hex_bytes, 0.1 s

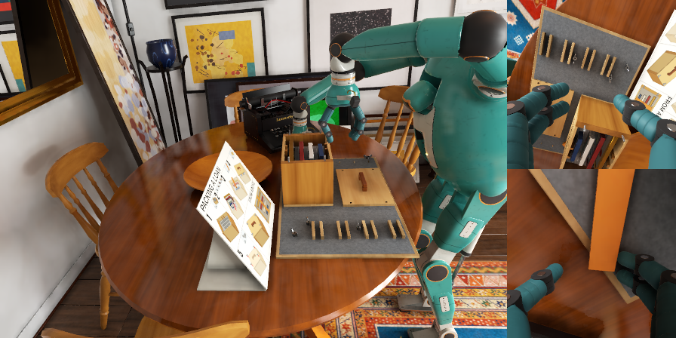R 150 709 1527, 0 100 0, -60 0 -80, 61, tips 0 -41 146, 12 36 147, -12 37 147. L 209 400 967, -1 100 0, -99 -1 -17, 49, tips 0 34 146, 12 -33 146, -12 -33 146. Base. Camera 736, -4 44 89, 100 9 0

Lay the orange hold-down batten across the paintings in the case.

81B7D28008017F78739898008317ED8007B37F38007B37F38008008008008008009AA800800800800800800800800800800800800
